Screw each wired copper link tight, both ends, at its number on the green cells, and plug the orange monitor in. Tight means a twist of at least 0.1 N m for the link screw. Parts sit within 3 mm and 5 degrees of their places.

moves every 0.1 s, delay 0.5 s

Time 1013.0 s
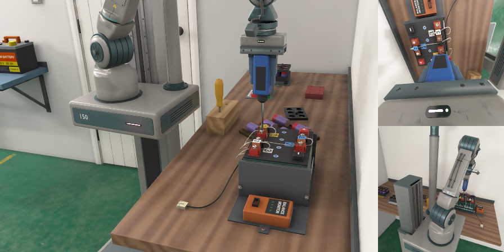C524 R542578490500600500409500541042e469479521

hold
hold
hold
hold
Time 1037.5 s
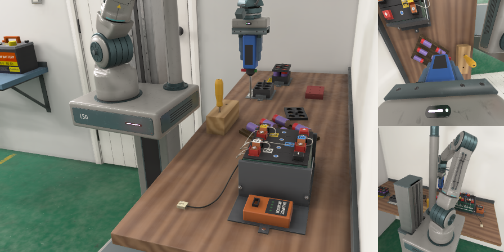C524 R541576550500600499408500540042e467476528

R484514543e520509500
R487518534e521510502
R492521521501500500500e518509505
R495520511
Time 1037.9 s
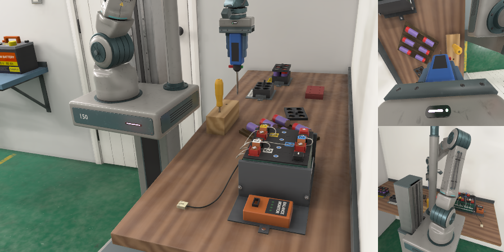C524 R533578572500600499408500540042e466474536

R498515504
R500509501
R500504499e501500504
hold
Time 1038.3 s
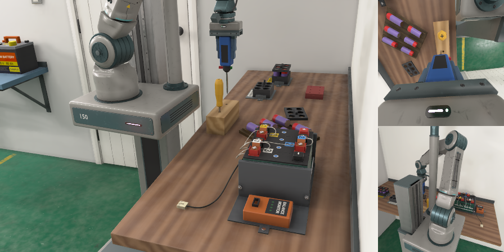C524 R526584590499600499409500540042e474477538

hold
hold
R500499500
hold
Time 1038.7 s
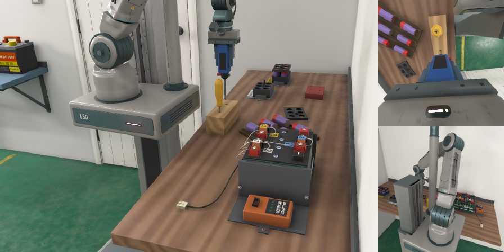C524 R525592593499600500409499540042e479479540

hold
R501502502
R503505503
R503507503500501499500
R501507502
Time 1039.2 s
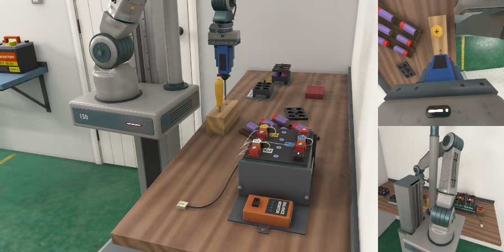C524 R525592593499600500409500540042e479479541

R500509501
R500511501
R500516500
R500519500
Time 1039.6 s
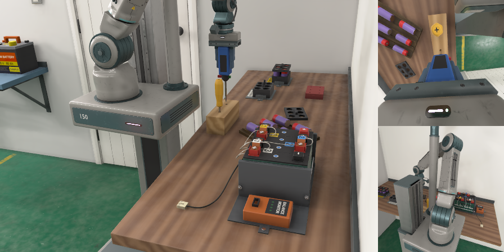C524 R525594594499600500409500541042e480480541

R500513500
R500504500
hold
hold
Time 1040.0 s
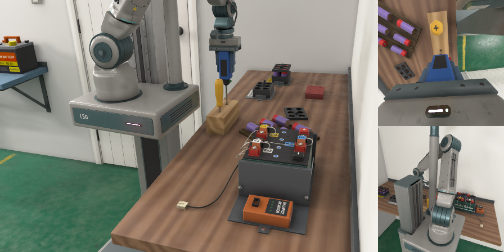C524 R526599594500600499409500541042e483482542

R500499500501500500500
hold
R500504501e499505500
R500512501e499512500
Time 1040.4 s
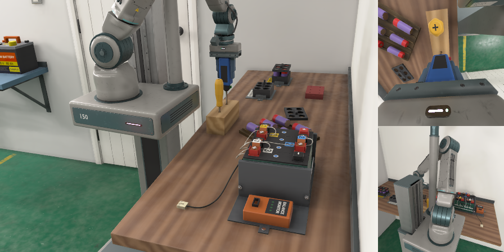C524 R526603594500600499409500541042e487484544

R500517501e499518500
R500517500e498518499
R500512500e498513499
Re499505499
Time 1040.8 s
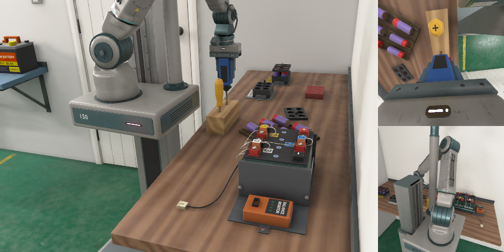C524 R526604594500600500409500541042e487484543

R500499501
hold
hold
R500500501500500500518
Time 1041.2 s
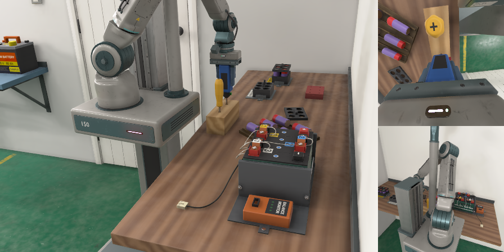C524 R526611594500600500409500541042e487491544

hold
hold
R500499500501500499500
hold
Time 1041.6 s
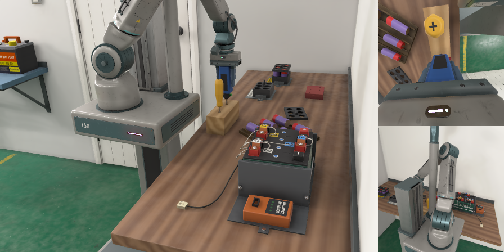C524 R526612594500600500409500541042e486492544

hold
hold
hold
R499500500
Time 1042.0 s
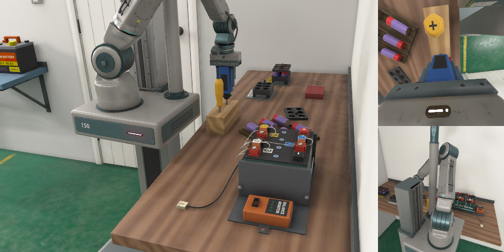C524 R526612594500600499409500541045e487492544

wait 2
R500497500
R500493500
R500487500e495497493
R500480500e491495491
R500471499e484490493
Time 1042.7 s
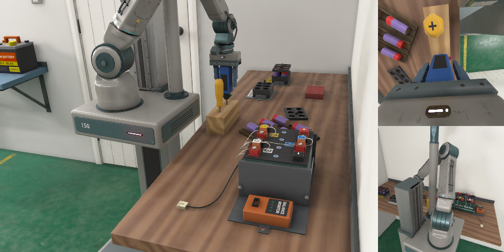C524 R526611594501600500409501541060e486492544

R499464500e480488492
R499465500e481490492
R499470497e484493491
R497477490e484493489
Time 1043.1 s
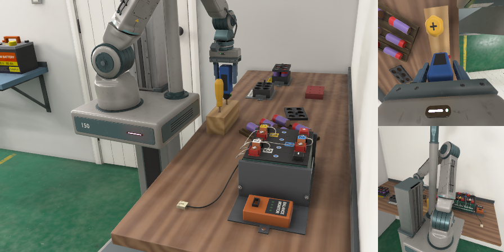C524 R526607594501600500409501541060e485491543

R495484480e480492489
R492493468502497500500e471489490
R489499458503493499500e464487491
R488503454505489498500e464489486
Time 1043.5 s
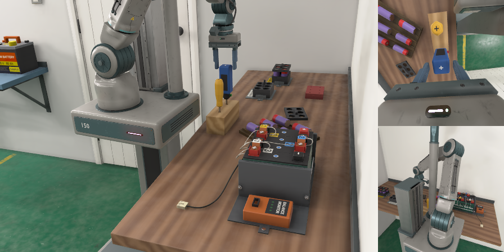C524 R526593594501600500409501541060e477486539

R487507454507486498500
R488510454508484499500
R488511454509483499500e482511452
R488511455509483499500e484518443
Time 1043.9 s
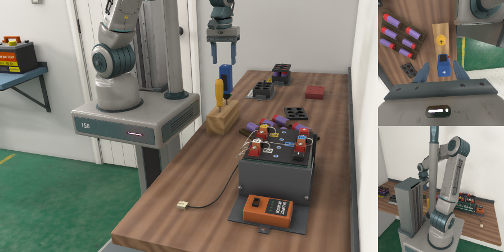C524 R523587584501600502408500538060e467483535

R487512455509483499500
R487513456509483500500
R487513456509483501500
R487513455509483502500e484537449
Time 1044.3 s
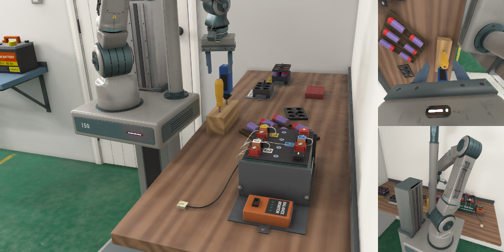C524 R518590564502599513402500518060e454480525

R486513455508483503500e484539453
R486513456508483503500
R486513456508483503500
R486513455508483504500e491535471
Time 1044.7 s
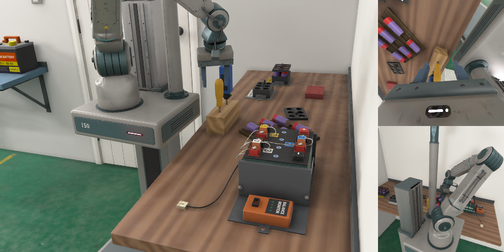C524 R513595545499596528400501492060e447490501

R485513455508483504500e494535475
R485513455508483505500e498532480
R486512455507483506500e503528484
R486512454506483506500e506527486
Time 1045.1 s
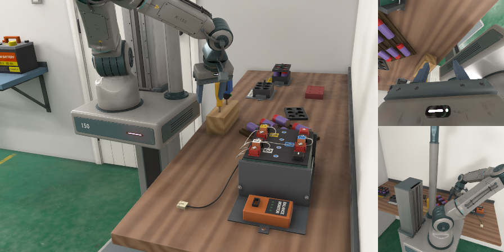C524 R507601525487591539405500467060e440506480

R486512454506483506500e508526488
R485513454506483507500e511525490
R486513454505483507500e514523492
R486515454505483508500e518518496
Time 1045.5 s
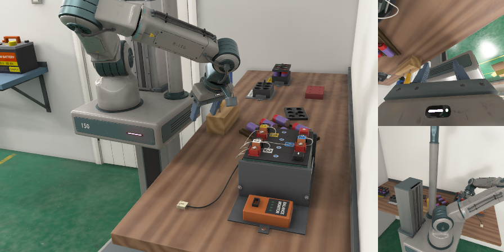C524 R500607506471585545417501445060e437521469

R486517454505483508500e527507502
R487520454503484507500e532500506
R488523454502486506500e534501507
R490529460501490504500e526512502
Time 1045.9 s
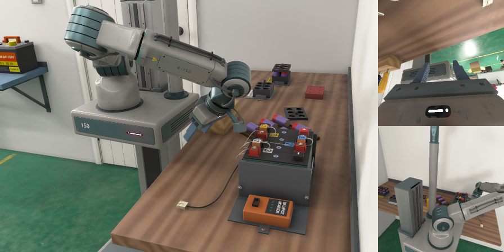C524 R494612485453577543433501426060e439533464

R493534468500495502500
R496533480499498501500
R499529491
R501520498
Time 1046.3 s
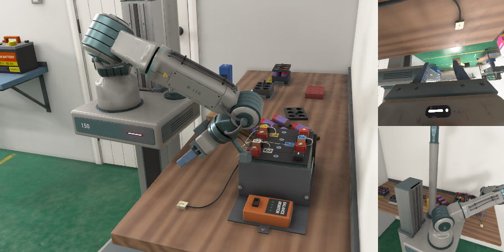C524 R488621466436568536452501412060e449538463

R501512500
R500507500
R500504500
R500502500
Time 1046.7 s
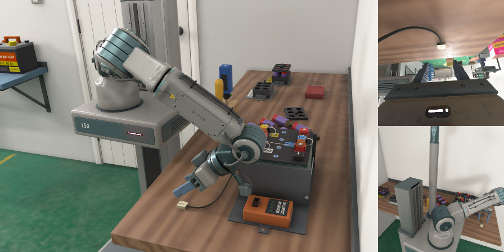C524 R485635454431565533458501409060e457547463

hold
hold
hold
hold
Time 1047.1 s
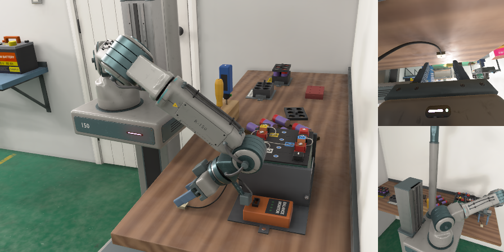C524 R485640454431565532458500409060e458551462

R500503499500499500476
R499507498499499500500
R499509499
R500508500
R500507500
R500505500
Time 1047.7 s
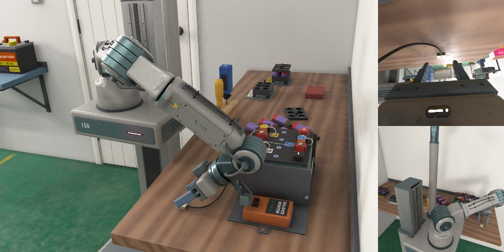C524 R485641454431565531458500409051e459551462

hold
hold
R500500500
hold
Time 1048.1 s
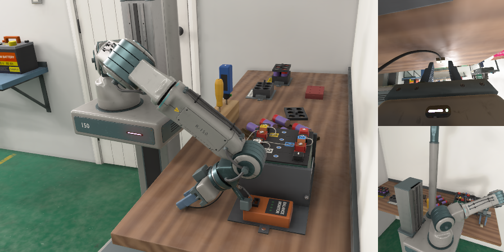C524 R485644454431565531459499409036e459553462

R500500500500500500464
hold
hold
hold
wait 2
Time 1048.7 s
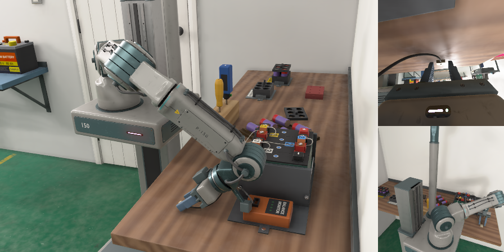C524 R485645453431565531459499409033e460554462

R500496500
R500492500
R499487500e494492500
R500484501500500499500e492489500
R502482500498500494500
R505482499495499488500
R507485498493499485500
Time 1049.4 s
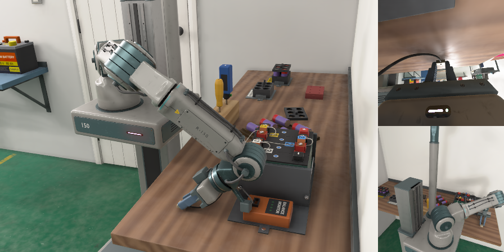C524 R485645453431565531459499409021e460554462

R509488497493499484500
R512491496493499483500
R514492496493499483500e476482503
R515493496493500483500
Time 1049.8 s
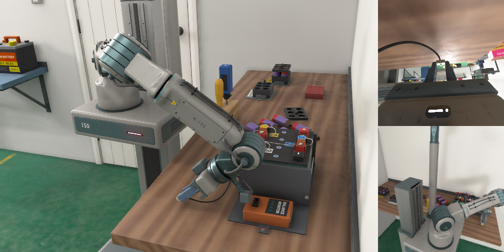C524 R485638453433568530459499409021e456548462

R516495496493500483500
R517496495493499483500
R518497495493499483500
R518497495493499483500
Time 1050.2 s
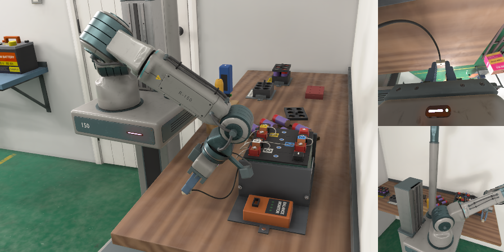C524 R490632452454587519460499408021e444534464

R518497496493499483500
R518497495493499483500e481496501
R518498495493499483500e481498500
R518499495494499483500e483499501
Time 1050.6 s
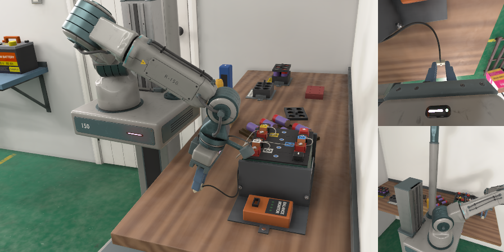C524 R496630450474596510461499408021e438530465

R519498496493499483500e485498502
R519498496493499483500
R518498496493499483500
R518498495494499483500
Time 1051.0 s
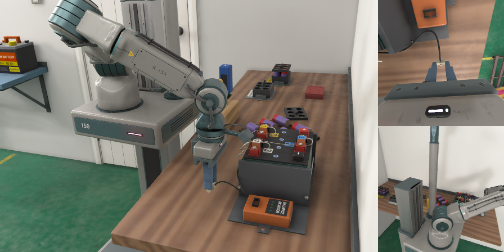C524 R504629448499600500462499408021e431526466

R518498495494499483500
R518498496493499483500e493503499
R518498497493499483500
R518501497494498483500
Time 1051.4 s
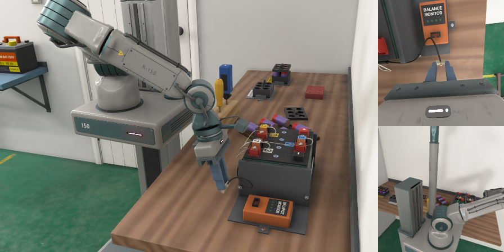C524 R513628446527596488463499407021e423526467

R519502496495498484500
R516505496496500488500
R511508497497500493500
R506507499
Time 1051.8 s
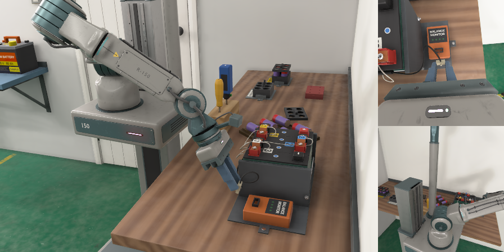C524 R521628444550584480464499407021e420528466

R502505499
R500503500
R499502500
R499501500
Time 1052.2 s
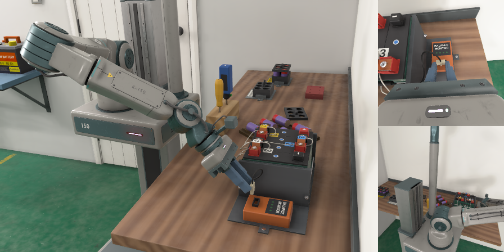C524 R528629442565572476465500406021e413543462

hold
hold
hold
hold
